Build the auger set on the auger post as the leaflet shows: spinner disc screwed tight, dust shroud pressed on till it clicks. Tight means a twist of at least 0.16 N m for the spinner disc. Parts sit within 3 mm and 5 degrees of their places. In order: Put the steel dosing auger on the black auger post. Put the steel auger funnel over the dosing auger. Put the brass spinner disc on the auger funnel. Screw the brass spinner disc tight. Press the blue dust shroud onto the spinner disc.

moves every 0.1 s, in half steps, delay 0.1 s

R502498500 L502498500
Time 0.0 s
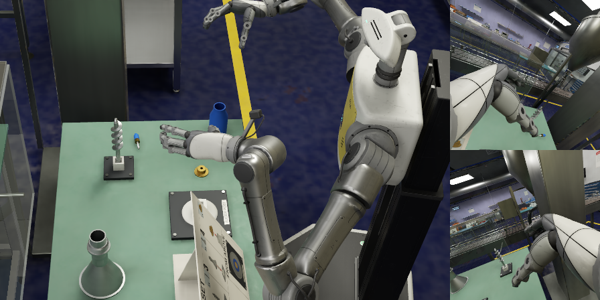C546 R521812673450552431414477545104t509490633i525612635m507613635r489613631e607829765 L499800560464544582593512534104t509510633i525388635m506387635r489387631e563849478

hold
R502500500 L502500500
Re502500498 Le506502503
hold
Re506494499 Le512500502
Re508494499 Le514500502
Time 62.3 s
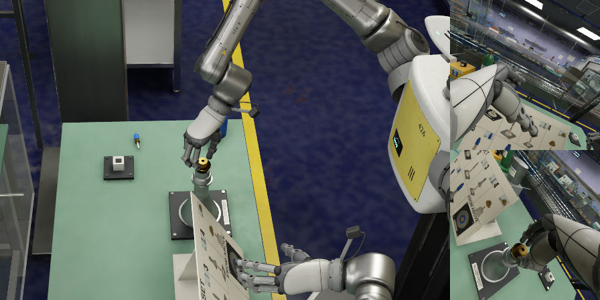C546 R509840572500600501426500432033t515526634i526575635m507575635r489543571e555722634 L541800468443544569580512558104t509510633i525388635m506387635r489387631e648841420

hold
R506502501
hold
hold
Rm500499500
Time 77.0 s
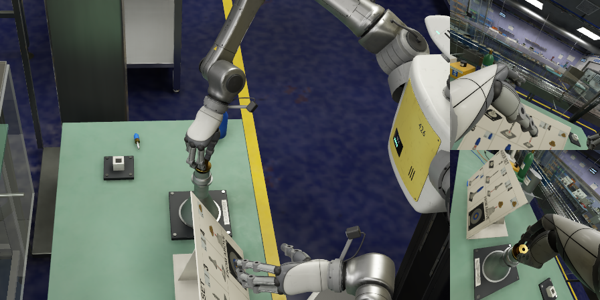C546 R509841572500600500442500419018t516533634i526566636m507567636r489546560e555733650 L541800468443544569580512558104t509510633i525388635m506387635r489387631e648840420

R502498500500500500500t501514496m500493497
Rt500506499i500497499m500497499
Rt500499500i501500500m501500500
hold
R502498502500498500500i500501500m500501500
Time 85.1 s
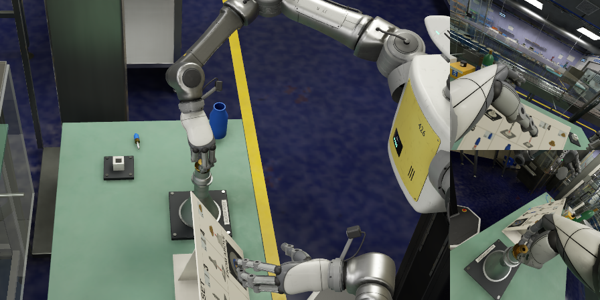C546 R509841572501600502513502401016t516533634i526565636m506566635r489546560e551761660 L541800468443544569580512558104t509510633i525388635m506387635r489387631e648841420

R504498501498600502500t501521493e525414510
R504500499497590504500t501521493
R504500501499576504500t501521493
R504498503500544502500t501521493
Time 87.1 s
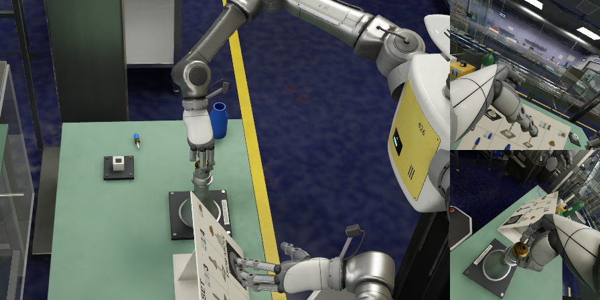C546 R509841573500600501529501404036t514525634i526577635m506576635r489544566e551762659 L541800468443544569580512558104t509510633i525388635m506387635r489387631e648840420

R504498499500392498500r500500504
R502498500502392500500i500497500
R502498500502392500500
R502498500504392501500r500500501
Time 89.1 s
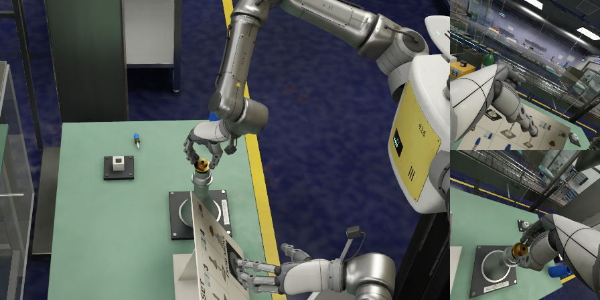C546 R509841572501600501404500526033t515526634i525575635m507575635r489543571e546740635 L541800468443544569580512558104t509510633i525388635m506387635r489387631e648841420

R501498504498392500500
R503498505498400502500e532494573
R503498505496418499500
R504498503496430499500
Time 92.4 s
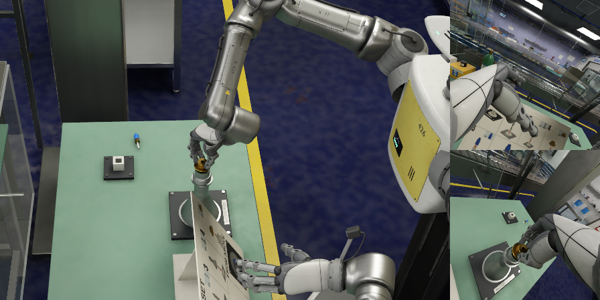C546 R509841572500600500443500582017t516534634i526567635m506566635r489545561e541748624 L541800468443544569580512558104t509510633i525388635m506387635r489387631e648840420

R502498502t502527490
Rt501519494i498490497m500491496
Rt501519494
Rt501519494
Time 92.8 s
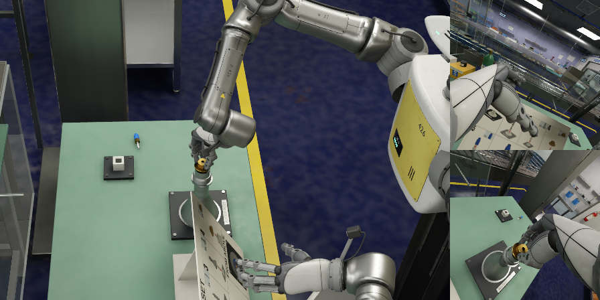C546 R509841572500600500446500584017t516533634i526567635m506566635r489546560e541748623 L541800468443544569580512558104t509510633i525388635m506387635r489387631e648840420

Rt501519494
R499498504t501519494
Rt501519494
Rt501519494
Rt501520494
Rt501520494
R502498502500510500500t501520494
R502498502500550500500t500520493
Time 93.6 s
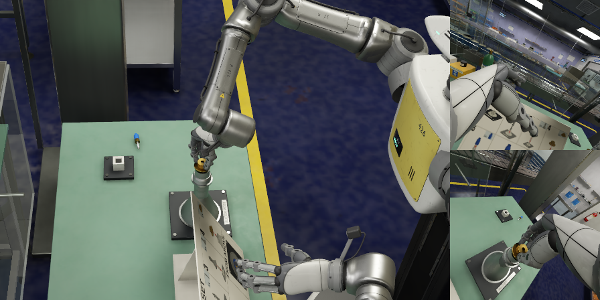C546 R509841572500600500447500585017t516533634i526567635m506566635r489546560e541748622 L541800468443544569580512558104t509510633i525388635m506387635r489387631e648841420

R502498502500578500500t500520493e489530462
R502498502500556500500t501521493i498489496
Rt501524492i497487496m500489495
R503496505500504500500t501526490i497486495m500488494
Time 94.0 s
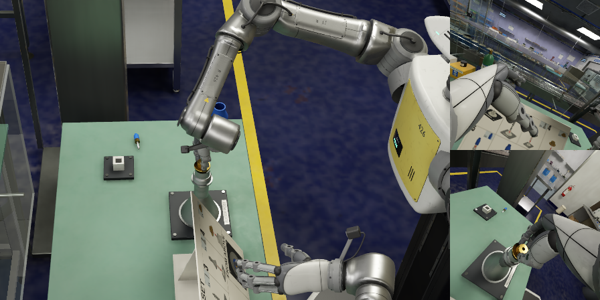C546 R509841572500600500484500599017t516533634i526567635m506566635r489546560e539752618 L541800468443544569580512558104t509510633i525388635m506387635r489387631e648841420

Rt501523492i497488496m500489495
R502498502500510500500t500519493i498490496m500491496
R500498502500550500500t500522493i498488496m500490496
R500498502500578500500t500519494i498490497m500491497
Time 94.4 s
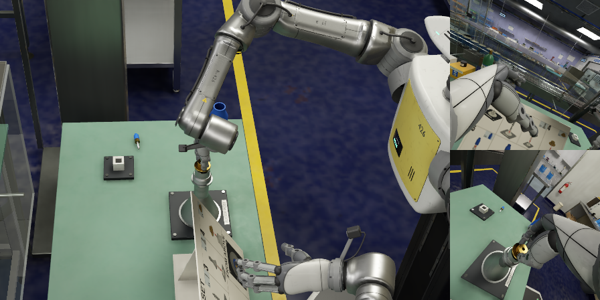C546 R509841572500600500492500600017t516533634i525567635m506566635r489546560e539755616 L541800468443544569580512558104t509510633i525388635m506387635r489387631e648841420

R502498502500556500500t500521493i498489496m500490496
Rt500524492i498488496m500489495
Rt500521493i498489496m500490495
Rt500520494i498490497m500491496
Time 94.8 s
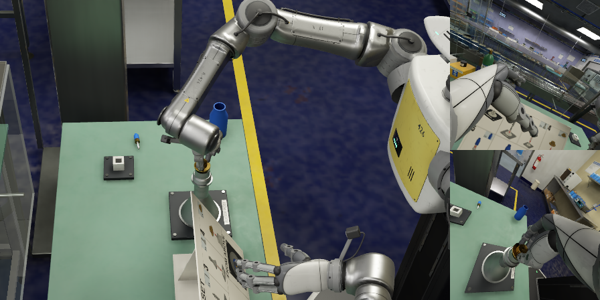C546 R509841572500600500525499597017t516533634i526567635m506566635r489546560e538758616 L541800468443544569580512558104t509510633i525388635m506387635r489387631e648841420

Rt500520494
Rt499520494
R502498502500530500500t499520494e500498486
R502498502500574502500t499520494
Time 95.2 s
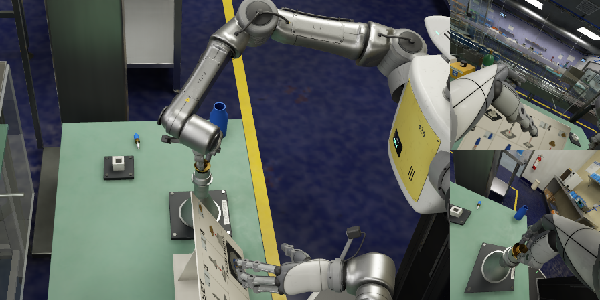C546 R509841572500600500533500594018t516533634i525567635m506566635r489546560e538757615 L541800468443544569580512558104t509510633i525388635m506387635r489387631e648841420

R502498502500572502500t499521493i498489496m500490496e497522495
R501498504498536500500t500524492i498488496m500489495
Rt500527490i498486495m500488494
Rt500524492i498488496m500489495
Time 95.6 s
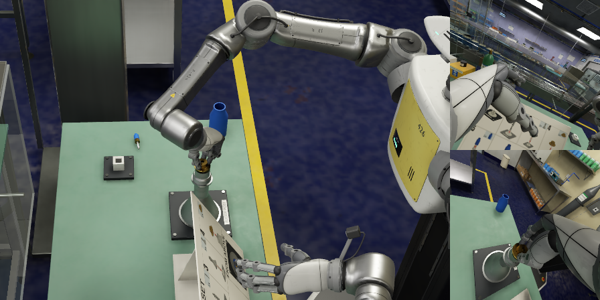C546 R509841572500600500562500579017t516533634i526567635m507566635r489546560e538760615 L541800468443544569580512558104t509510633i525388635m506387635r489387631e648841420

Rt499520494i498490497m500491496
Rt499520494
Rt499520494
Rt499520493
R503496505t499520493
Rt499520493
Rt499520494
Rt499520494
R502498502500510500500t499520494
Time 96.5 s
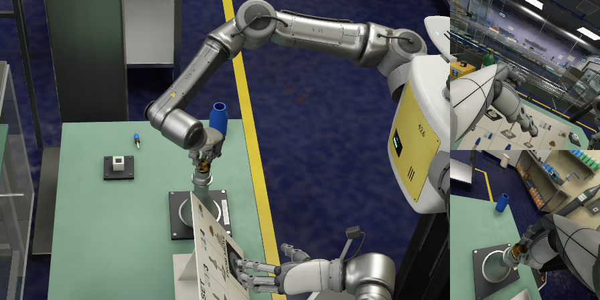C546 R509841572500600500561500579018t516532634i525567635m507566635r489546560e538760615 L541800468443544569580512558104t509510633i525388635m506387635r489387631e648841420

R502498502500550500500t499520494
R501496504500578500500t499520494
R501496504500556500500t499522493m499490496
Rt499524492i498489496m499489495
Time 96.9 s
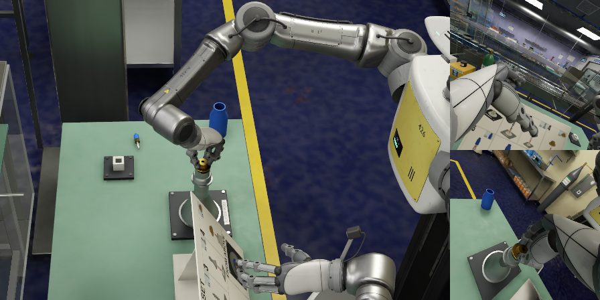C546 R509841572500600500583500556018t516532634i525567635m507566635r489546560e538763618 L541800468443544569580512558104t509510633i525388635m506387635r489387631e648841420

R504496503500504500500t500527490i498488495m499487494
Rt500528490i498487495
Rt499520494i498491497m500491496
Rt498519494
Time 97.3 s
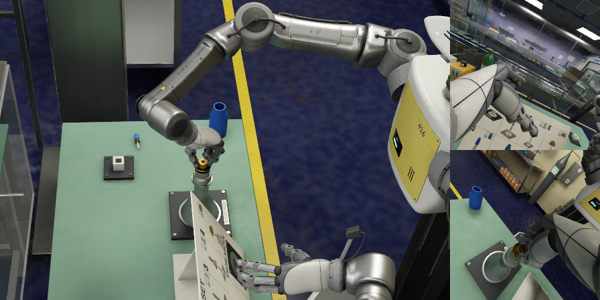C546 R509841572500600501588500548018t516533634i525567635m507566635r489546560e537764619 L541800468443544569580512558104t509510633i525388635m506387635r489387631e648841420

Rt498519494
Rt498520494
Rt498520494
Rt498520494
Rt498520494
Rt498520494
Rt498520494
R504496503498528500500t498520494
R504496503498572500500t498520494
R501496504500572500500t498521493i498490497m500490496
R501496506500538500500t499524491i498489496m499488494
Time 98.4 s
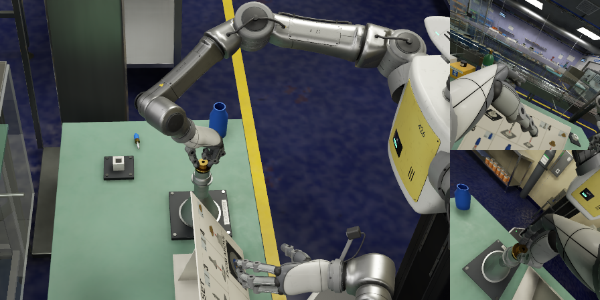C546 R509841572500600500597500525018t516533635i525567635m507566635r489546560e538766623 L541800468443544569580512558104t509510633i525388635m506387635r489387631e648841420

Rt499527490i498487495m499487494
Rt499528489i498487495m499486493
Rt499527490
R504496503498528500500t498519494i498491497m500490495r500501500
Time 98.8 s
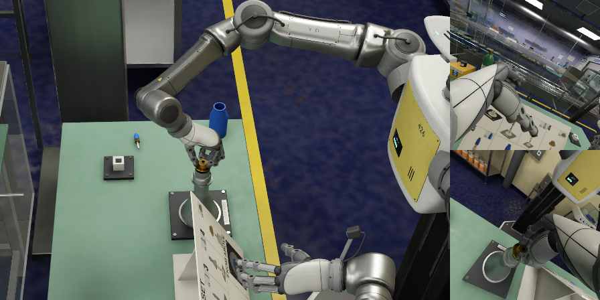C546 R509841572500600501600500509017t516534634i526567635m506566635r489546560e538768626 L541800468443544569580512558104t509510633i525388635m506387635r489387631e648841420

R504496503498572500500t498519494e509504550
R501496504500572500500t498520493i498490497
R503496505500538500500t498523491i498489496m500488494
R504496503t499526491i498487496m499487494
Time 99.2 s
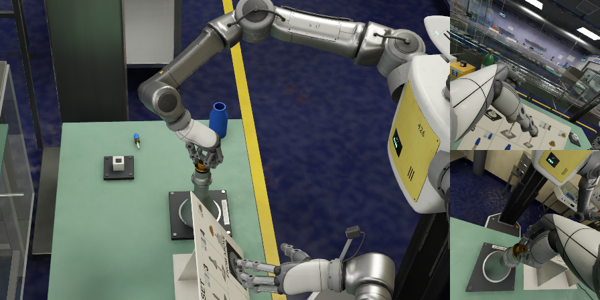C546 R509841573500600501595500470017t516533634i525567635m507567635r489547560e540768634 L541799468443544569580512558104t509510633i525388635m506387635r489387631e648841420

Rt499527489i498487495m499486493
R502496502498500500500t499527491m499487494
R502496502498528500500t497519494i498491497m500490496
R504496503500572502500t497519494
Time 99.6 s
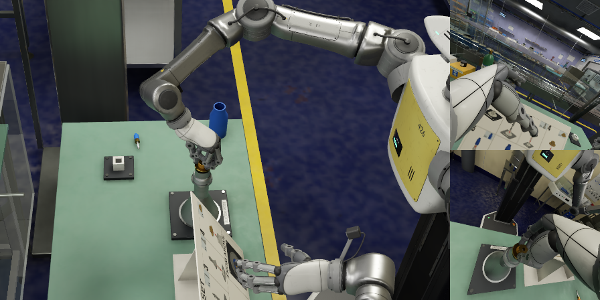C546 R509841572500600501595500468017t516533634i526566635m506566635r489547560e540768635 L541800468443544569580512558104t509510633i525388635m506387635r489387631e648841420

R503494505500572500500t497520493m500489495
R503494505498538500500t498524491i498489496m500488494
Rt498526490i498488496m499486493
R502496500t499527490
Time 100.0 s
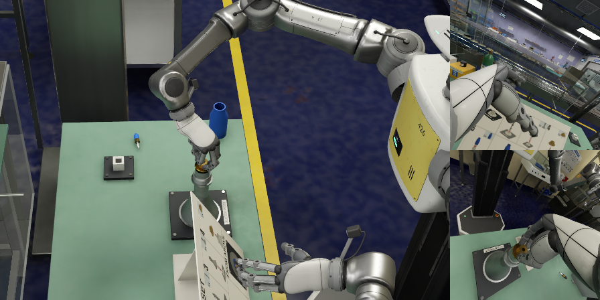C546 R509841573500600501574500433017t516533634i526566635m508567635r489547560e544767645 L541799468443544569580512558104t509510633i525388635m506387635r489387631e648841420

Rt498527490
Rt498527490
R504496503500506500500t498527490
R504496503500524500500t498527490
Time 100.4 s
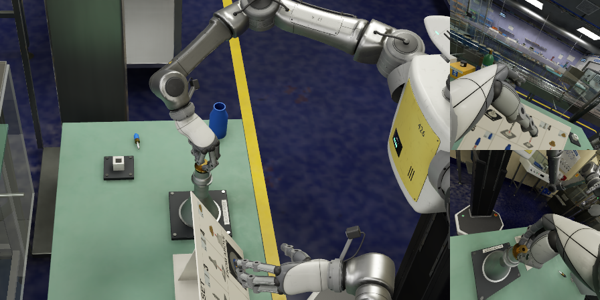C546 R509841572500600500574500433016t516534634i526566635m507567635r489547560e544767646 L541800468443544569580512558104t509510633i525388635m506387635r489387631e648841420

R504496503500538500500t498527490
R504496503498528500500t498527490
Rt498527490
Rt498527490
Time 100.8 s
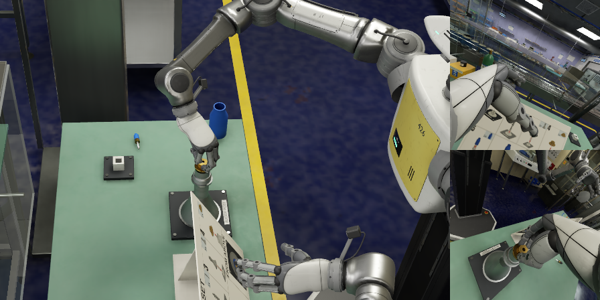C546 R509841573500600500560500420016t516534634i526565635m507567635r489547560e546767650 L541800468443544569580512558104t509510633i525388635m506387635r489387631e648841420

Rt498527490m499485493
Rt498527490
Rt498527490
R502496502500516500500t498527490
R502496502500538500500t498527490
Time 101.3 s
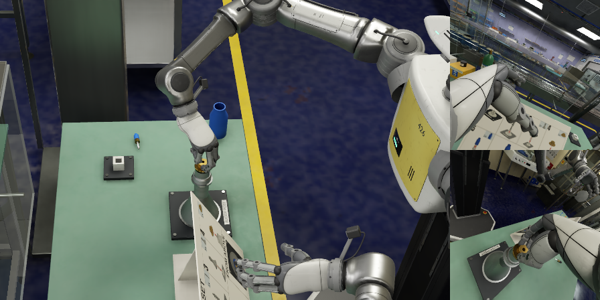C546 R509841573500600500560500420016t516534634i526565635m506566635r489547560e546767651 L541800468443544569580512558104t509510633i525388635m506387635r489387631e648841420

R504496503500536502500t498527490
R504496503500518502500t498527490
Rt498527490
Rt498527490
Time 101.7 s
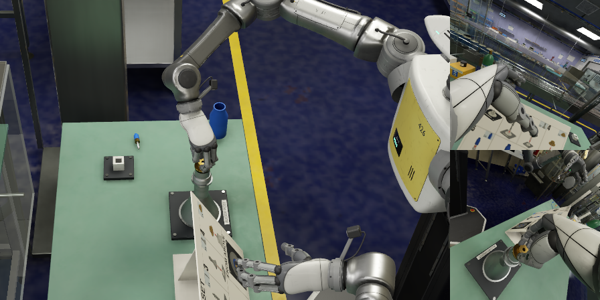C546 R509841573500600501543501410016t516533634i526565635m506567635r489547560e548765655 L541800468443544569580512558104t509510633i525388635m506387635r489387631e648841420

Rt498527490
Rt498527490
R502496502498508500500t498527490
R502496502500528500500t498527490
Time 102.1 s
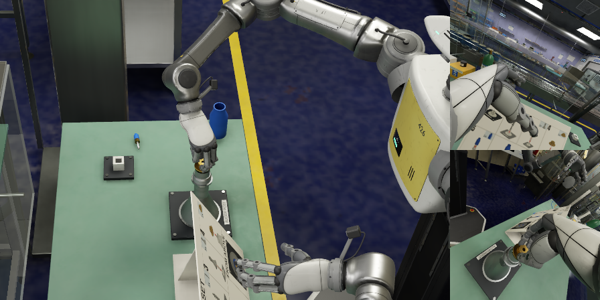C546 R509841573500600500543500410016t516533634i526565635m506567635r489547560e548765655 L541800468443544569580512558104t509510633i525388635m506387635r489387631e648841420

R502496502500540500500t498527490
R502496502500528500500t498527490
R502496502498512500500t497527490
Rt497527490m500484492
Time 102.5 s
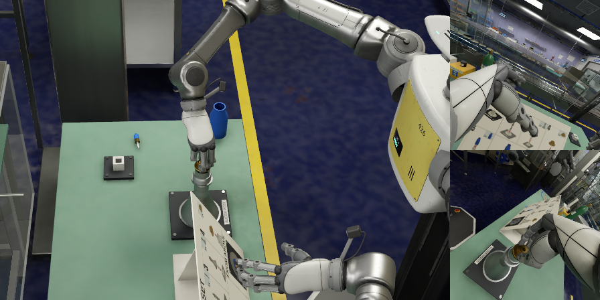C546 R509841573500600500524500403016t516533634i526565635m506567635r489547560e551764659 L541800468443544569580512558104t509510633i525388635m506387635r489387631e648841420

Rt497527490
R502496500500506500500t497527490
R502496500500526500500t497527490m499484493
R502496502500540502500t497527490
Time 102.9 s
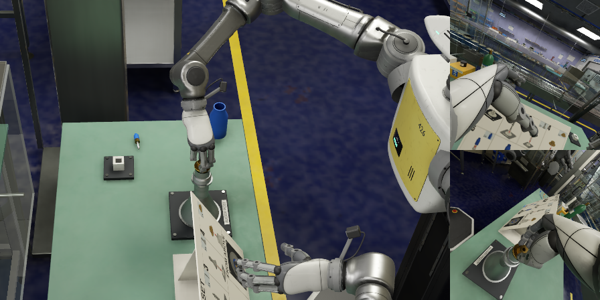C546 R509841573501600500521500402016t516533634i526564635m507567635r489547560e551764659 L541800468443544569580512558104t509510633i525388635m506387635r489387631e648841420

R502496502500530502500t497527490
Rt497526490i497492497m499483492
Rt497526490i498493497
Rt497526490
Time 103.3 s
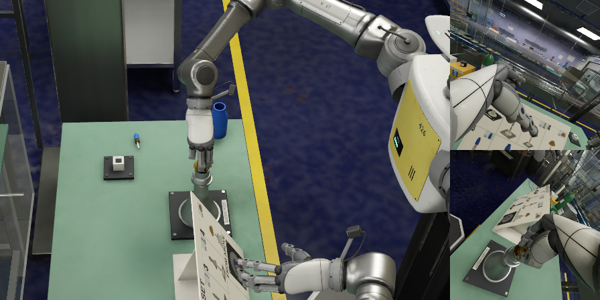C546 R509841573500600500504500400015t516534634i525562634m509568635r489547560e553761662 L541800468443544569580512558104t509510633i525388635m506387635r489387631e648841420

R500496502500506500500t497526490
R500496502500526500500t497526490
R500496502500538500500t497526490
R500496502500528502500t497526490
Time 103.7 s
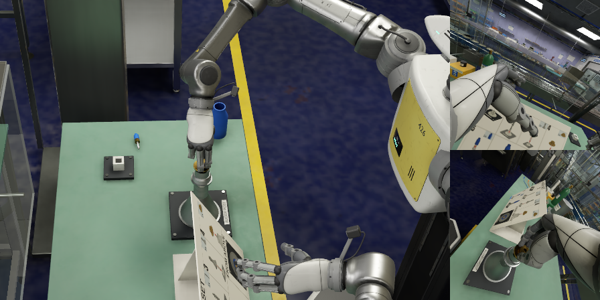C546 R509841573500600500492500400015t516534634i526562634m509569635r489547560e554759662 L541800468443544569580512558104t509510633i525388635m506387635r489387631e648841420

Rt497525490i498494498
Rt497525490i498495498m497481491
R498496502t497525490i498496498
Rt498518494i499497499m497486494
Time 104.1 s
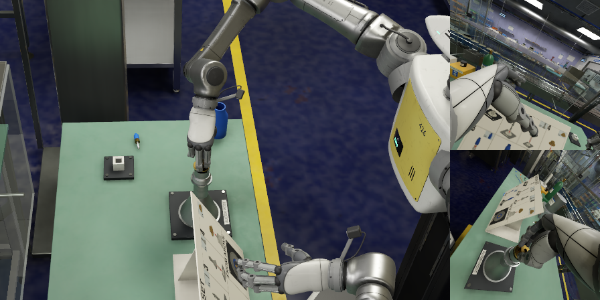C546 R510841573500600500484500401014t516535634i525561634m509569635r489547560e555757663 L541800468443544569580512558104t509510633i525388635m506387635r489387631e648841420

Rt499505499i500499500m499496499
Rt500499500i501500500m501500500
R498496502500500500500i500501500m501500500
R500498502500490500500t500500499i500501500m501501500
R500500502500452500500t500500499i499501500
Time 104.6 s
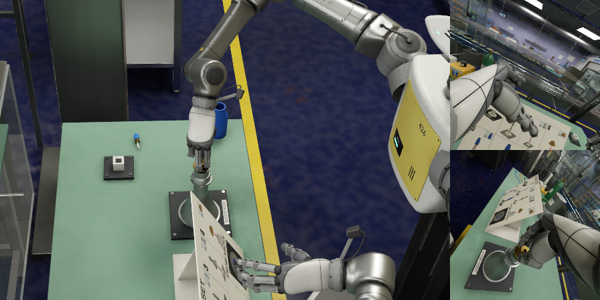C546 R509841573500600500485500401019t516532634i526563634m510571636r489547560e554757663 L541800468443544569580512558104t509510633i525388635m506387635r489387631e648841420

R500500502502416500500t500498500i500503500m500503500
R500500500500398498500t499493500i500510500m499506499r500498504
R502500500500394498500t499493501i500512500m498505500r500499505e455532421
R504500499500394498500i499510500m498502499r500499506
